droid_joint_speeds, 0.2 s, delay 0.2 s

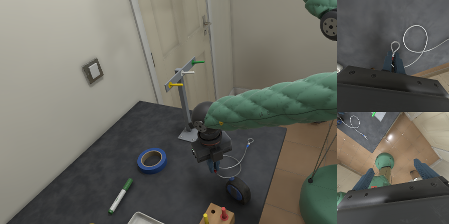R joints -6 128 39 111 -43 99 -139, 534 -356 523, 0 0 -100, 0 -100 0, 110. L joints 114 15 -126 86 118 -64 143, 846 -27 60, 0 -1 -100, -100 9 0, 8. Torso joints 626. Camera 1066 432 661, -20 -80 -57, -91 37 -19

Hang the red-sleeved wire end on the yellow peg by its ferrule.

[-0.01, 0.00, 0.00, 0.00, 0.00, -0.01, 0.00, 0.00, 0.03, 0.07, 0.09, -0.01, 0.08, -0.04, -0.06, 1.00, 0.003]
